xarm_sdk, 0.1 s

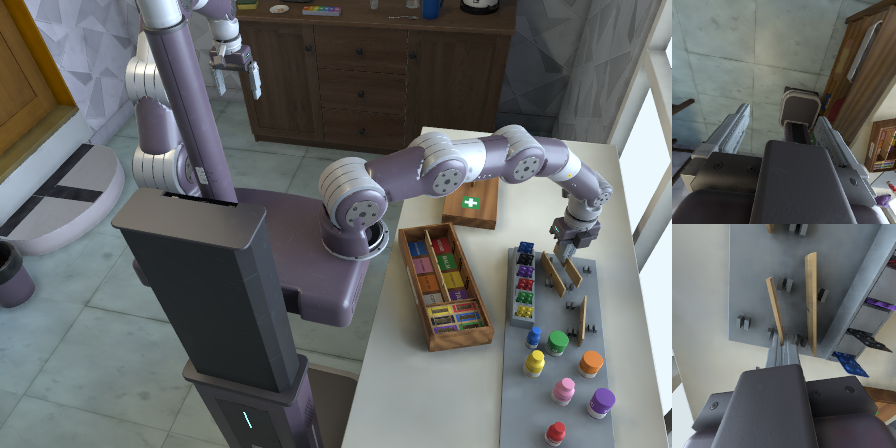R 355 -641 47, 1 1 -100, -44 90 1, 3. L 493 243 338, 0 0 -100, 0 -100 0, 94. Base. Camera -572 -387 1045, 65 24 -72, 28 -96 -7
right.set_servo_cartesian([355.5, -641.4, 47.4, 179.5, 0.7, -153.8])
right.set_gripper_position(27)
left.set_servo_cartesian([492.8, 243.1, 337.9, -179.9, 0.1, 0.0])
left.set_gripper_position(850)
base.move(0.0, 0.0, 0.0)

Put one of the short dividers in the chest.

right.set_servo_cartesian([353.5, -636.2, 76.1, 179.4, 0.7, -152.6])
right.set_gripper_position(0)
left.set_servo_cartesian([492.6, 243.6, 337.9, -180.0, 0.1, 0.0])
